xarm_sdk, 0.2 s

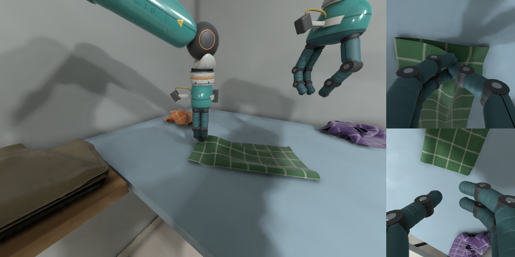R 539 -204 148, -1 -1 -100, 94 34 -1, 21, tips 0 -19 146, 12 18 147, -12 19 147. L 547 53 9, 9 -1 -100, 100 0 9, 0, tips 0 6 146, 12 -2 147, -12 -4 147. Base. Head 10 22. Camera 193 16 172, 91 16 -38, 17 -98 0
right.set_servo_cartesian([539.5, -203.8, 147.7, -179.3, 0.6, 109.7])
right.set_gripper_position(140)
right.move_thumb(0.0, -19.3, 145.7)
right.move_index(11.5, 18.3, 146.6)
right.move_middle(-11.5, 18.6, 146.8)
left.set_servo_cartesian([547.2, 52.6, 9.1, 175.0, 0.3, 89.9])
left.set_gripper_position(0)
left.move_thumb(0.0, 5.6, 145.8)
left.move_index(11.5, -2.2, 147.2)
left.move_middle(-11.5, -4.1, 147.4)
base.move(0.0, 0.0, 0.0)
head.move(10.0, 22.0)

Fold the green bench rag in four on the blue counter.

right.set_servo_cartesian([539.6, -204.0, 147.5, -179.4, 0.6, 109.7])
right.set_gripper_position(138)
right.move_index(11.5, 18.6, 147.0)
right.move_middle(-11.5, 18.5, 147.0)
left.set_servo_cartesian([547.7, 53.5, 0.2, 171.4, 0.7, 89.9])
left.move_thumb(0.0, -24.3, 126.0)
left.move_index(11.5, 22.0, 132.6)
left.move_middle(-11.5, 21.0, 133.0)
base.move(-0.2, -0.1, 0.0)
